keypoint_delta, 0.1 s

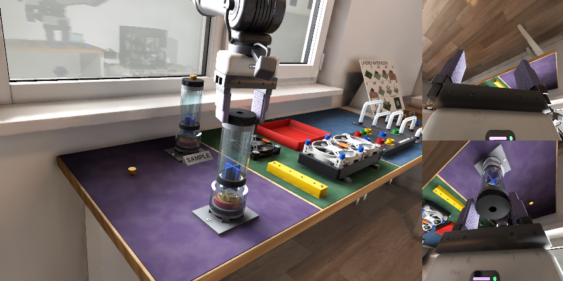R 67 144 524, 0 100 0, -95 0 -31, 58. L 365 76 194, 0 100 0, -100 0 10, 94. Base. Camera 360, 4 36 93, 99 -10 0

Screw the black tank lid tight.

R499500501498500465504500538 L499500501 B500500500
